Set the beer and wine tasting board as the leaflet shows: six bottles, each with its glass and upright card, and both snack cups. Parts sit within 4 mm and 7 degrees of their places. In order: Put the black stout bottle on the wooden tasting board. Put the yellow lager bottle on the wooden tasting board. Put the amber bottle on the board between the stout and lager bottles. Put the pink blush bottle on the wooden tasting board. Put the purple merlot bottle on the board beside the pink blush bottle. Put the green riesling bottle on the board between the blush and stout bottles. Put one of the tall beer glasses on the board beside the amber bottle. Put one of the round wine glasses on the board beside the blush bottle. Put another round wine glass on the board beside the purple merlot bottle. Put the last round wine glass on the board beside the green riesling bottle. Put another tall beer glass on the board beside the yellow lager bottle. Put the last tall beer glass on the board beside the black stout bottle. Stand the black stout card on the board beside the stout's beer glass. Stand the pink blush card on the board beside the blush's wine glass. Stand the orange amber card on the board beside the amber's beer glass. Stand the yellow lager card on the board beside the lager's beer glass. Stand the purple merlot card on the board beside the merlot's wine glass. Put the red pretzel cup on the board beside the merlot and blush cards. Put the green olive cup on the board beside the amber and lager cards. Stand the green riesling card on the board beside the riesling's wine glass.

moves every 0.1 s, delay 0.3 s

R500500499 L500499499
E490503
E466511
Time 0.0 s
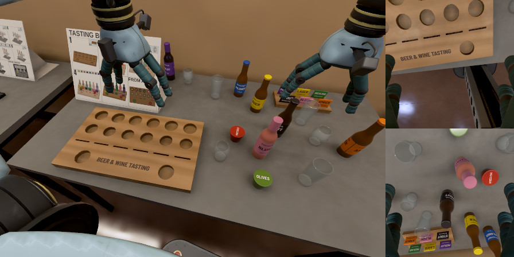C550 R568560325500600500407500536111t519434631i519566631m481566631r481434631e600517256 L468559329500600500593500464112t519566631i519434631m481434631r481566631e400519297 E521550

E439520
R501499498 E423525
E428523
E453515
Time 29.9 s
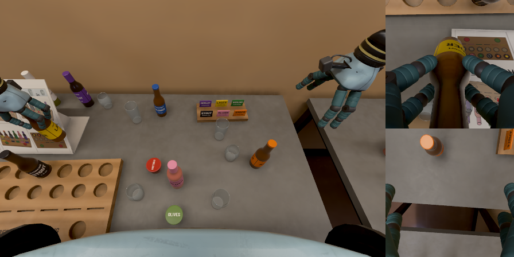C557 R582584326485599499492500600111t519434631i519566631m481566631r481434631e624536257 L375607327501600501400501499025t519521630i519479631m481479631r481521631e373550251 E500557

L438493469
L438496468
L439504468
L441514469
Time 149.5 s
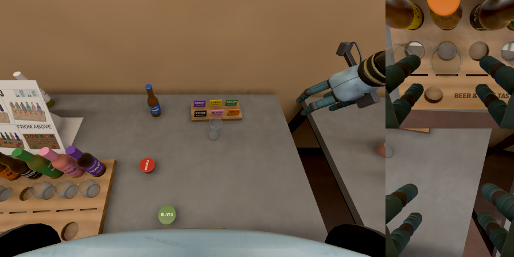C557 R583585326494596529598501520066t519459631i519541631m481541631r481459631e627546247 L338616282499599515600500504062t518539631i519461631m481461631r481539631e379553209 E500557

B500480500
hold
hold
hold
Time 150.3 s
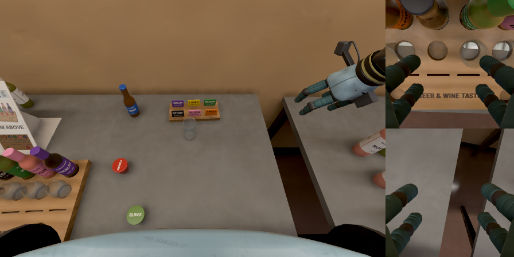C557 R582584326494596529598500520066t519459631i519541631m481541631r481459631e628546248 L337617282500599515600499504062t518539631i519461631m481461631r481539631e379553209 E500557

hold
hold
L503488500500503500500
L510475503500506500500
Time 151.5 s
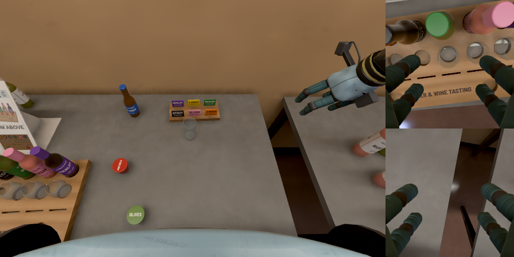C557 R582584327494596529598500520066t519459631i519541631m481541631r481459631e627546248 L353603288501599515599501487062t518539631i519461631m481461631r481539631e379551208 E500557

L567500525501515499500e491500525
L567501525501514499500
L567500525501514499500
L567501525500515498500
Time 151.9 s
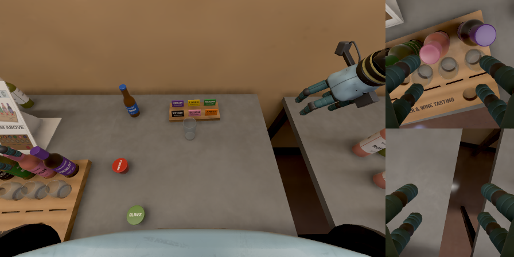C557 R582584326494596529598500520066t519459631i519541631m481541631r481459631e627546248 L375601297504599514596501471062t518539631i519461631m481461631r481539631e377551212 E500557

L567501525500515498500
L567500525500515499500
L567500525501514499500
L567500524501514499500
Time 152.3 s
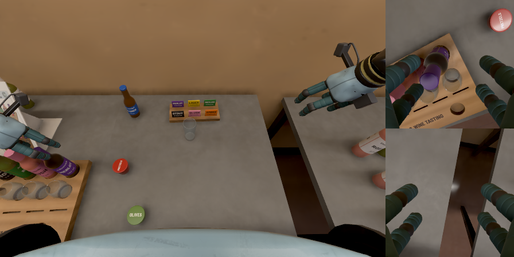C557 R582585327494596529598500520066t519459631i519541631m481541631r481459631e627546248 L397602306506599514589501455062t518539631i519461631m481461631r481539631e373550224 E500557

L566501524501515499500
L566500525501515499500
L567500525501515499500
L567500525500514499500
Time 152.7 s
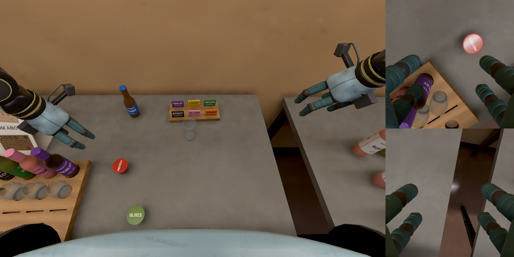C557 R582585326494596529598500520066t519459631i519541631m481541631r481459631e627546247 L419603314509599513581500441062t518539631i519461631m481461631r481539631e372548244 E500557

L567501525500514499500e532497564
L567500525501514498500e539495561
L567500525501515498500
L566500524501515499500
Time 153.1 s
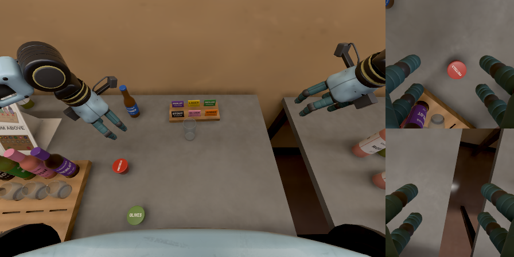C557 R582585326494596529598500520066t519459631i519541631m481541631r481459631e627546247 L441603323511599511569500428062t518539631i519461631m481461631r481539631e378548267 E500557

L566503524501515499500
L566508524501514499500
L563517524501514499500
L560526522501514499500
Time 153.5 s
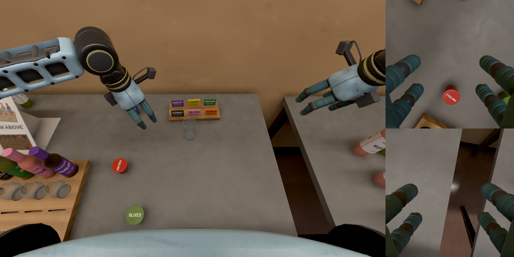C557 R582584326494596529598500520066t519459631i519541631m481541631r481459631e626546247 L463602332513599508556499417062t518539631i519461631m481461631r481539631e391545286 E500557

L550539518502515499500e549517523
L539548514502514498500
L525549509502512498500
L513543504502509499500
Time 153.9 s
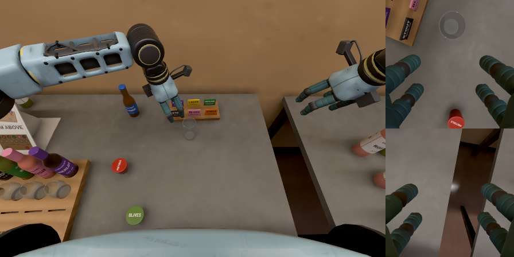C557 R582584326494596529598500520066t519459631i519541631m481541631r481459631e626546247 L485606340514599506542499409062t518539631i519461631m481461631r481539631e410548300 E500557

L504528501
hold
L499505499501501499500
hold
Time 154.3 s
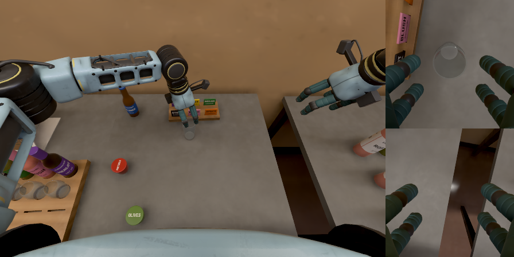C557 R582584326494596529598500520066t519459631i519541631m481541631r481459631e626546247 L495622344516599504528499404062t518539631i519461631m481461631r481539631e421555304 E500557

hold
L500500499500500500500
hold
hold
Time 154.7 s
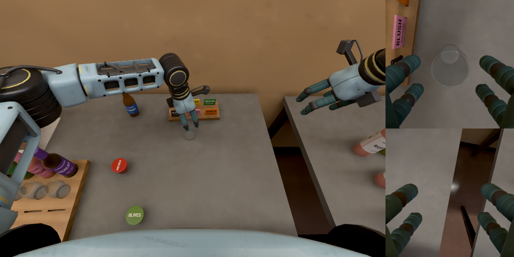C557 R582584326494596529598500520066t519459631i519541631m481541631r481459631e626546247 L496625344516599505526500403062t518539631i519461631m481461631r481539631e421557304 E500557

L499505498t500495500i500505500m500505500r500495500
L498511498
L498517498i500505500m500505500r500495500
L498520498t500495500i500505500m500505500r500495500
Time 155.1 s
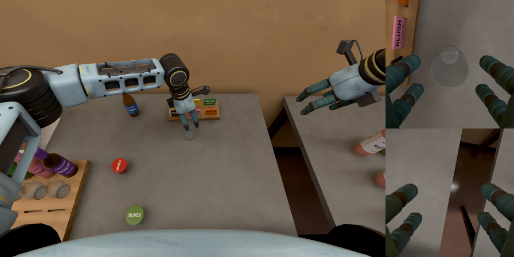C557 R582584326494596529598501520066t519459631i519541631m481541631r481459631e626546247 L496626344516599505526500403062t518539631i519461631m481461631r481539631e421557304 E500557

L499519499t500495500i500505500m500505500r500495500
L499516498t500495500i500505500m500505500r500495500
L499510499t500494500i500505500m500505500r500495500
L499505499500500500500t500494500i500505500m500505500r500495500
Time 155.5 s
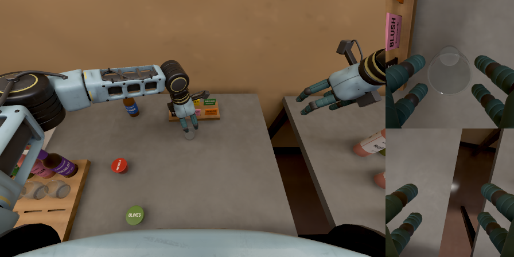C557 R582584326494596529598501520066t519459631i519541631m481541631r481459631e626546247 L496630344516599504526500403051t518534632i519466631m481466631r481534631e422559304 E500557

Lt500494500i500505500m500505500r500495500
Lt500494500i500505500m500505500r500495500
Lt500499500i500500499m500501500r500495500
Lt500496499i500505499m500505499r500496499
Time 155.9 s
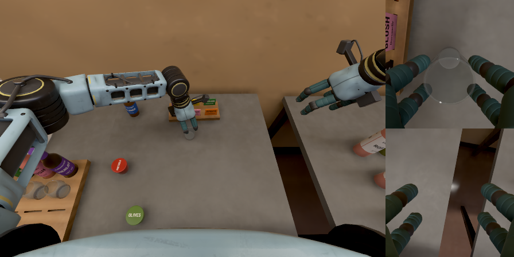C557 R582584326494596529598501520066t519459631i519541631m481541631r481459631e626546247 L496635344516599504526500403038t518526632i519472631m481472631r481528631e423561303 E500557

Lt500493497i500511497m500511497r500491497
Lt500490497i500515497m500515496r500488497
Lt500493498i500512497m500512497r500490497
hold
L498499498
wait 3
L498487499500498500500e498492500
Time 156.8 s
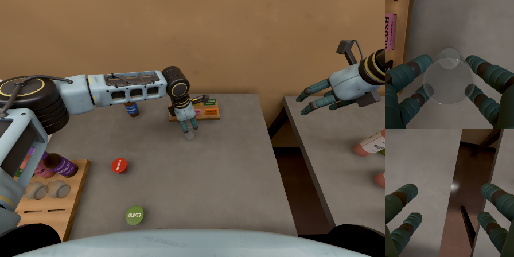C557 R582584326494596529598501520066t519459631i519541631m481541631r481459631e626546247 L496635344516599504526500403034t518524631i519474631m481474631r481525631e423561303 E500557

L497473498500496500500e496486501
L494456495500493500500e489477500
L490445492500490500500e483473498
L483439486500489500500t500492498i500513497m500513497r500489497e475472494
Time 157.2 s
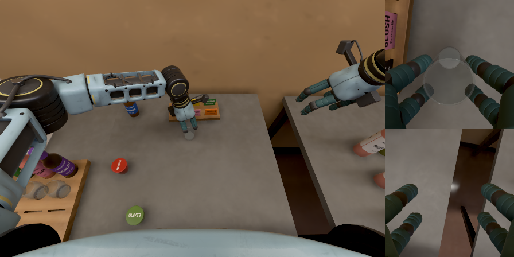C557 R582584326494596529598501520066t519459631i519541631m481541631r481459631e626546247 L495633344516599504527500404034t518524631i519474631m481474631r481525631e422561303 E500557

L476440481500489500500i500514496m500514496r500487496e471472491
L468447475499489500500t500490497i500516495m500516495r500486496
L461455469499488500500
L455465464499488500500i500515496m500515496
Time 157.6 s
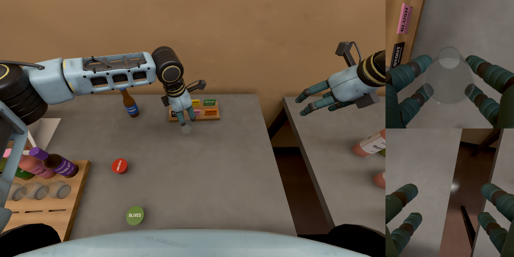C557 R582585326494596529598501520066t519459631i519541631m481541631r481459631e626546247 L492616341516599507538500407033t519524631i519474631m481474631r481525631e416553302 E500557

L450475461499488501500
L447484459499489501500
L445490459499488501500
L442493463499488500500e455498447
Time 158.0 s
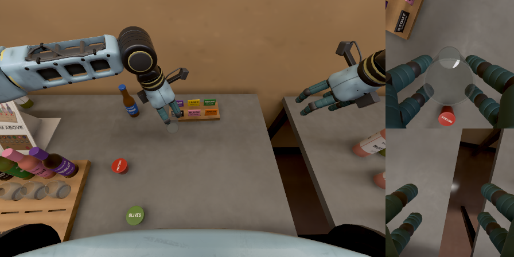C557 R582584326494596529598501520066t519459631i519541631m481541631r481459631e626546247 L479601331515598509550500413033t519523631i519474631m481475631r481525631e403546296 E500557

L439494469499487500500
L436494476498487500500
L434495481498488501500
L433495485499488501500
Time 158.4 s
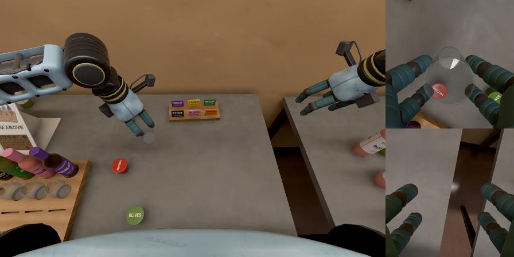C557 R582584326494596529598501520066t519459631i519541631m481541631r481459631e626546247 L460598319514598511561500421033t519523631i519474631m481475631r481525631e386545280 E500557

L433495485499489501500
L434495483499489501500
L435495480499490501500
L436495476499490501500
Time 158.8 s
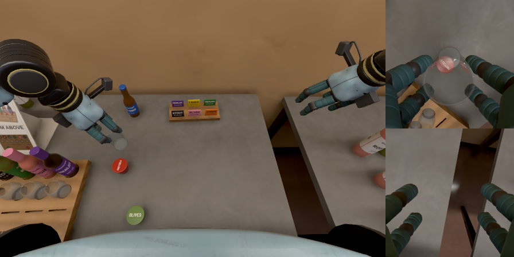C557 R582584326494596529598501520066t519459631i519541631m481541631r481459631e627546247 L439596313513598513572500431033t519523631i519474631m481475631r481525631e375546259 E500557

L437496472500490501500e505509436
L439496467500490501500e510511437
L441495464500489501500e514511440
L443495462499489501500e517511444
